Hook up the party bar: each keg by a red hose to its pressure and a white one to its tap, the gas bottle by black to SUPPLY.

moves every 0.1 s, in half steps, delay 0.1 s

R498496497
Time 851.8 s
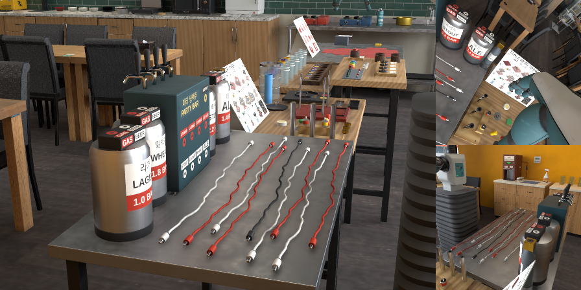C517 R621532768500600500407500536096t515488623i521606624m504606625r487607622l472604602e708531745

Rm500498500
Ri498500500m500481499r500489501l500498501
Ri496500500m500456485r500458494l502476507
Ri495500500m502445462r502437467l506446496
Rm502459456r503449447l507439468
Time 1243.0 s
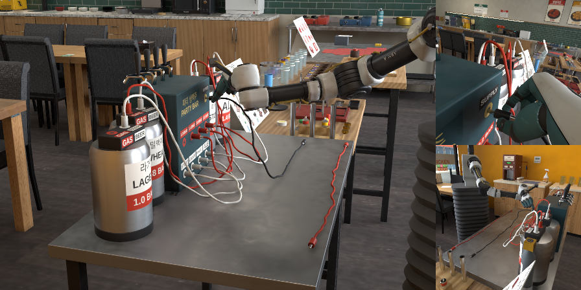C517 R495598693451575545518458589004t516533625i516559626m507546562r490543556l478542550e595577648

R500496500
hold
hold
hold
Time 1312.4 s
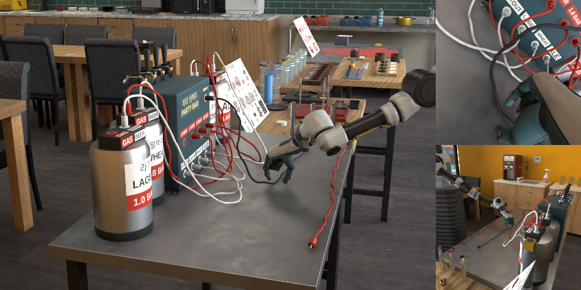C517 R543652651497599517407491535020t515522624i515571625m506544574r490540566l479539559e643581632

R503452498
R504432502
R508418509
R514408517
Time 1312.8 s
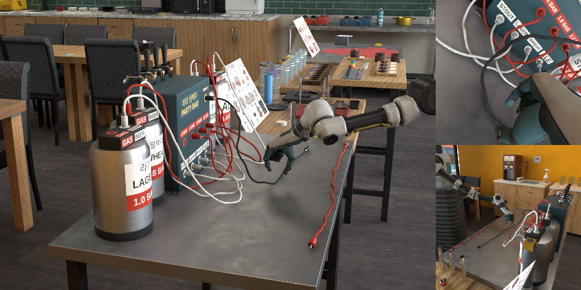C517 R543642652497599517407491535020t515523624i515571625m506544574r490540566l479539559e648587633

R520406525
R525418537
R528436541
R519462528
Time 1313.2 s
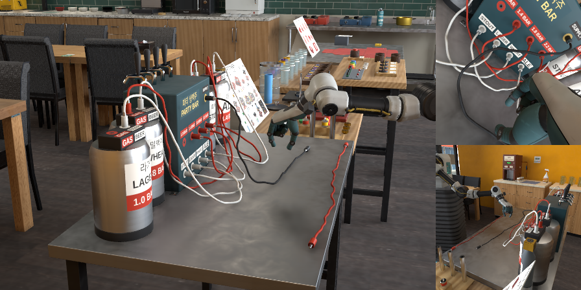C517 R548624658497599517407491535020t515523624i515571625m506544574r490540566l479539559e651591637

R508484509
R502494499502500499500
hold
R503492498t500504500i500495500
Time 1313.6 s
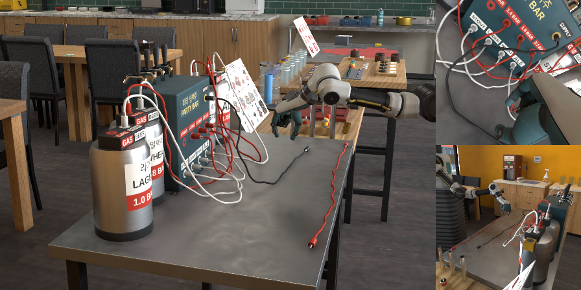C517 R549621661497598517407491535020t515523624i515571625m506544574r490540566l479539559e651591638

R513478505503502501500
R528460513508504502500t500504500i500495500
R553444522516508502500t500503499i500497499
R579438531521512498500t501508498i501492498m500500498r500500498l500501499
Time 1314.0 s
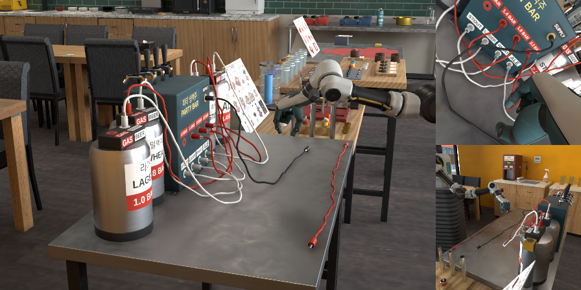C517 R553616663497598522408489537013t515527624i515566625m506544574r490540566l479539559e655594639

R597450541521516495500t500501500i500498500m499500500r500500499l500501500
R609470547522516493500t500505499i500494499m500500499r500500499l500500499
R616488550520516491500t500508498i501491497m500500497r500500497l501500497
R617496549519516489500t499497501i499503501m500500501r500500501l501499501
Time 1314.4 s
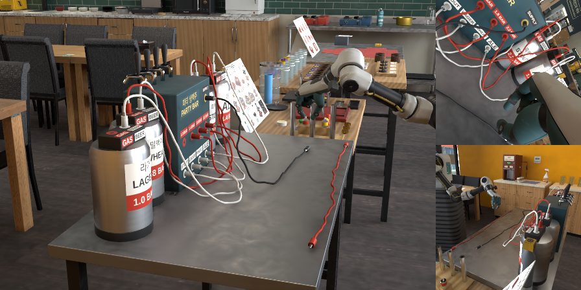C517 R574607673503593536412485544005t515532623i516560624m506544573r490540565l478539558e666603642

R609500544518514490500l500500502
R601498538518512490500l500500502
R576498526513510491500
R550498517510508493500
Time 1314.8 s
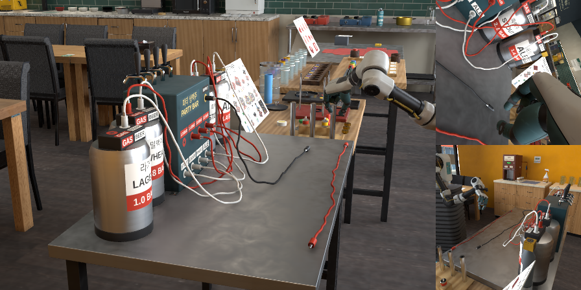C517 R596607682512588547415484551011t515528624i515564626m506544574r490540566l479539559e679610648

R524498508i500501500
hold
hold
hold
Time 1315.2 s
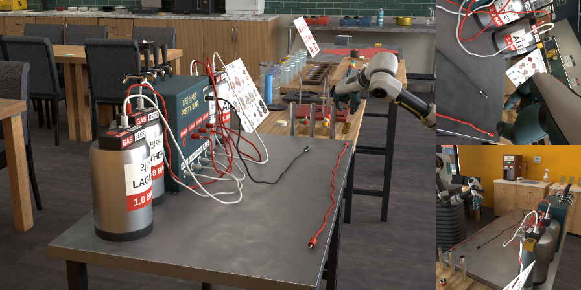C517 R601607684515586549416485552012t514528624i515565626m506544574r490540566l479539559e681611649

R502496499
hold
B504495502
B511486505
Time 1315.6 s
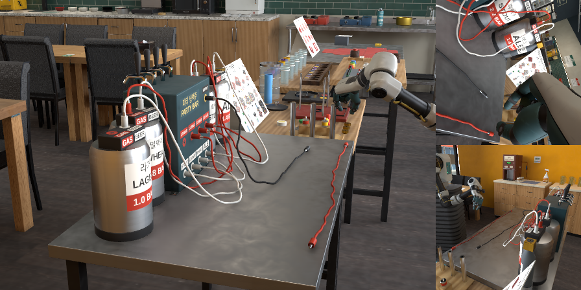C517 R601607684515586549416485552012t514528624i515565626m506544574r490540566l479539559e680610649

B519476509
B526467513
B532460516
B536455517
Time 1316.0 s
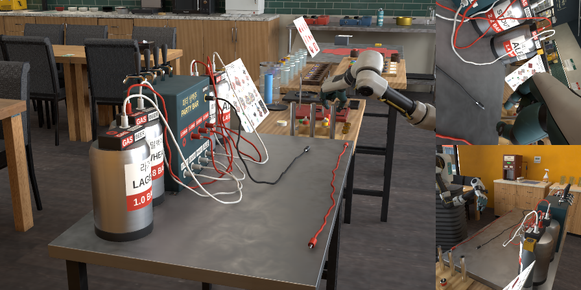C517 R585607692513586550414485549012t514528624i515565626m506544574r490540566l479539559e666610660

B539452518
B540450519
B539451519
B537454518
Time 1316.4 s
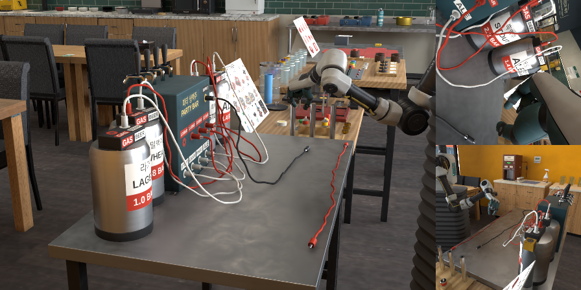C517 R560607703510586550412485544012t514528624i515565626m506544574r490540566l479539559e643610675

B534459516
B528465514
B522473511
B514482507
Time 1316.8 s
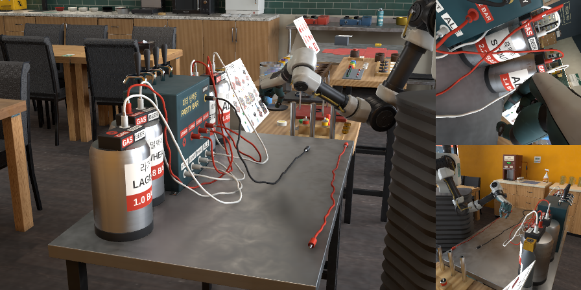C517 R540608710509586550410485541012t514528624i515565626m506544574r490540566l479539559e625611685

B507492503
hold
hold
hold
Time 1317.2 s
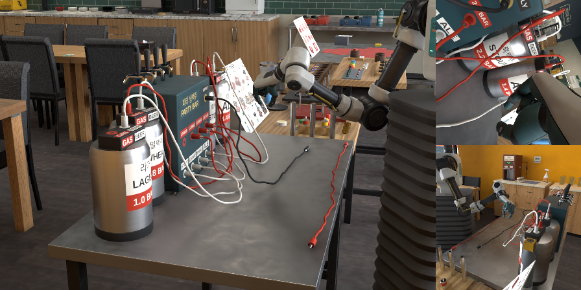C517 R539607710508586551410485540012t514528624i515565626m506544574r490540566l479539559e623611686

hold
hold
hold
hold
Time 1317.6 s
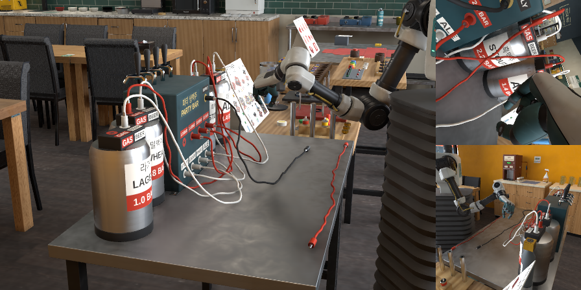C517 R538607711508586551410485540012t514528624i515565626m506544574r490540566l479539559e623610687

hold
hold
hold
R518504509503502498500
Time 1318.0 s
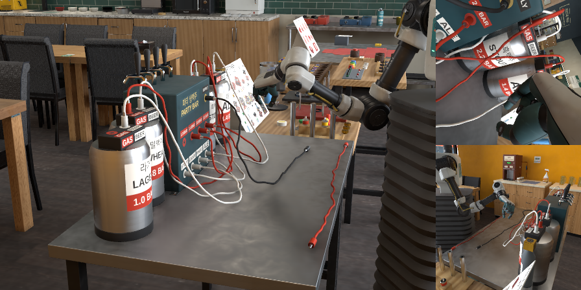C517 R538607711508586551410485540012t514528624i515565626m506544574r490540566l479539559e623610687

R539514519507506496500
R566530533512508492500
R583544541515508490500
R591558545514508486500
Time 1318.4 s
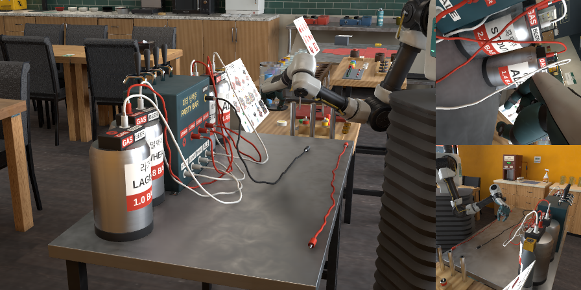C517 R551614717515581556411486543012t514528624i515565626m506544574r490540566l479539559e634614693

R589568543513508484500
R586574541512506482500
R582578536511504481500
R572578531509502482500
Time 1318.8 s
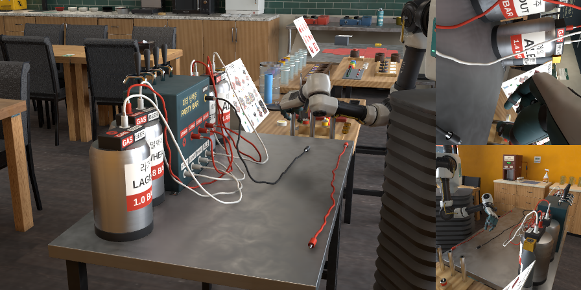C517 R570629727527573562411494546012t514528624i515565626m506544574r490540566l479539559e653614702

R559576527507500486500
R540560516502500492500
R521544505498498494500
R504522499
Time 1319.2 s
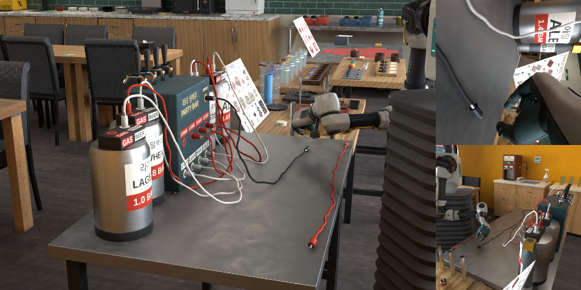C517 R579643731532569564411500546012t514528624i515565626m506544574r490540566l479539559e662613705

hold
hold
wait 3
R498498497
hold
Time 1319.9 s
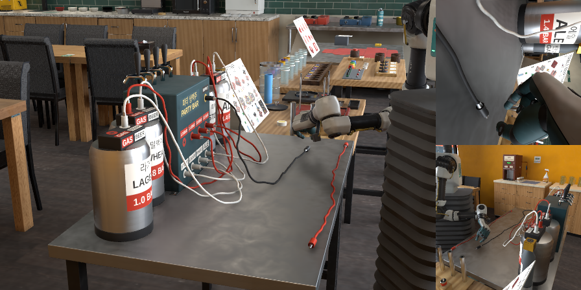C517 R579644731533569564411500545012t514528624i515565626m506544574r490540566l479539559e662613705

R498498497
hold
hold
R502518506
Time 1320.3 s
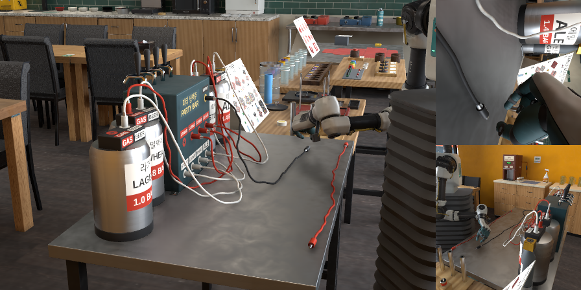C517 R578644731533569564411500545012t514528624i515565626m506544574r490540566l479539559e662613705

R505536511
R505542511500502500500
R503538505
R500528500
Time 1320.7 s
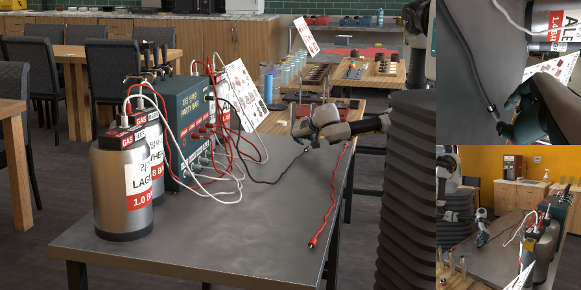C517 R579653733533570564411500546012t514528624i515565626m506544574r490540566l479539559e663613705

R500518500
R499508498
hold
hold
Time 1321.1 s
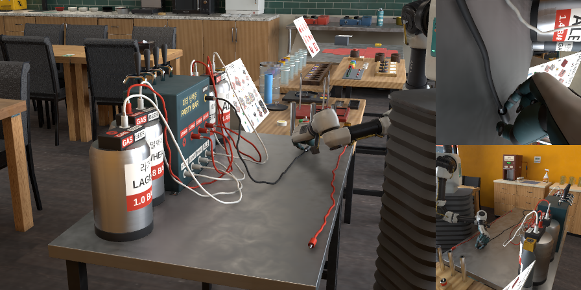C517 R579656733533570564411500546012t514528624i515565626m506544574r490540566l479539559e663613705

Rt501505500i501494500
hold
Rt500505500i500494500
Rt500504500i500494500
Rt500502499i500496499
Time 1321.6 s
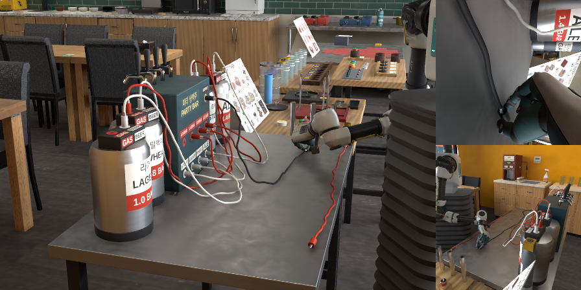C517 R579655733533570564411500546005t515532625i516560626m506544574r490540566l479539559e663613705

Rt501508498i502491497m500500498r500500498l500500499
Rt501509497i502490496m500500497r500500497l501500497
R502490499t501510497m500500497
R502482499t501511497i501490497m500500497r500500497l501501497
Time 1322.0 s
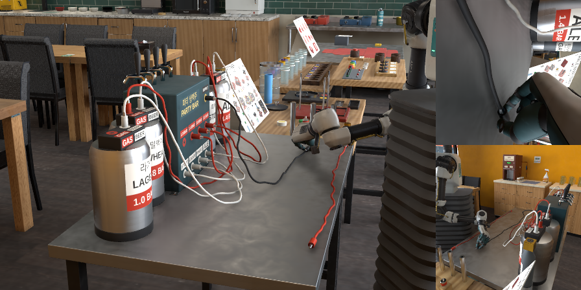C517 R579655733533570564411500546004t515532624i516558626m506544572r490540564l479539557e663613705

R499470498m500500497r500500497
R499466498t501511497m500500497l500500498
R499476498i502489496m500500497r500500497l500500498
Rt501512497m500500497l500500498
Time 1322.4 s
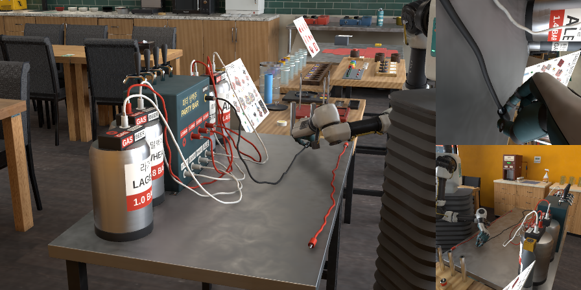C517 R579650734533570564411500546004t515532624i516558626m506544569r490540561l479540555e663613706

Rm500500497r500501497l500501498
Ri502489496m500500497l500501498
R499494498501500502500t502513496i502488496m500500497r500501498
R498478501503502505500r500501499l500501499
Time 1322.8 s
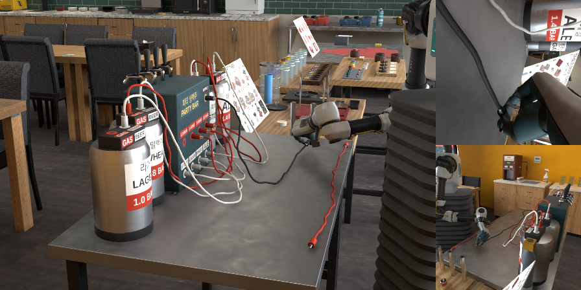C517 R579650734533570564411500546004t515533624i516558626m506544565r490541558l478541552e663613706

R494458506505506511500i502487496m500501498r500501499l500501499
R483434521510514522500i502486495
R469418536518520534500t502513496r499501499
R457412551521520542500t502514496
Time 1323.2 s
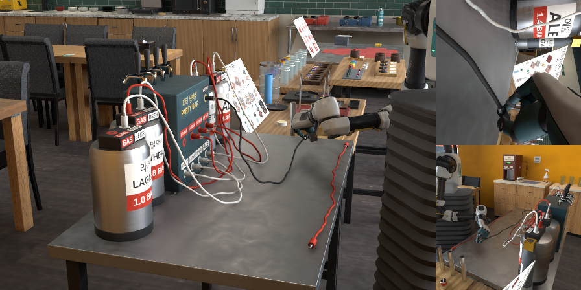C517 R576639737529570566416486552004t515533624i516558626m506545563r490542556l478542551e660611711

R449416561520518544500t502515495i502485494
R442420568519516543500r500501500
R438428573516514542500t502516495
R435432575511512541500
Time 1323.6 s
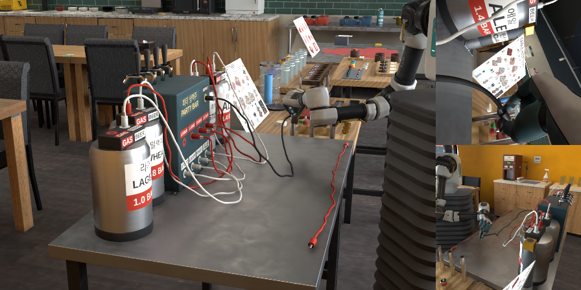C517 R565622751516567572433454558004t515533624i516558625m506545563r490543556l478542551e649605724

R433434576505510540500t502517494i503484494
R430434576500508539500
R430434576495506539500
R432434577489504541500
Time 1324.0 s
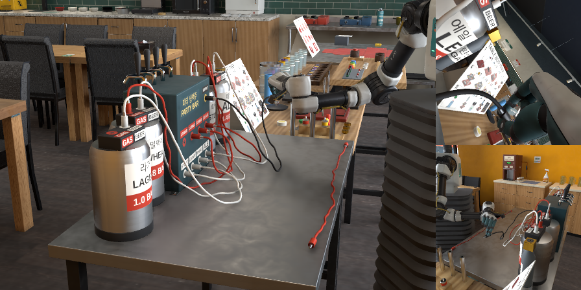C517 R549609768501569573454436561004t514533624i517558626m506545563r490543556l478542551e638595736

R433434576482504541500
R432432575476502543500
R434432573472500541500
R435432572467498541500
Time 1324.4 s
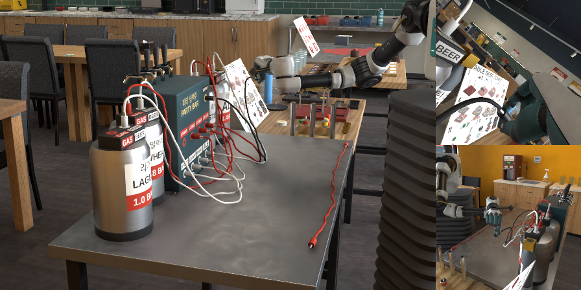C517 R533595785480576562476435572004t514533624i517558626m506545563r490543556l478542551e628581745

R439438567464496539500t505517495
R446446560460494537500
R454454553459492535500
R459464542457492536500
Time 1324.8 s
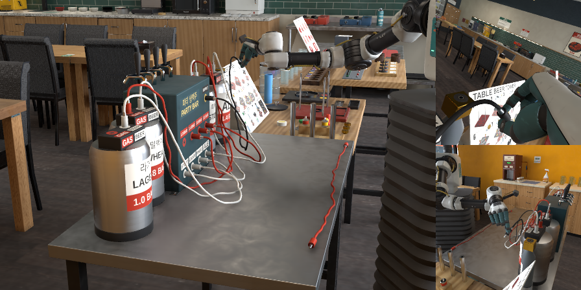C517 R520584799457581539490452587004t514533624i517558626m506545563r490543556l478542551e623568751

R463474535457490536500
R467482527459490535500
R472488519460490534500
R477494513462492533500
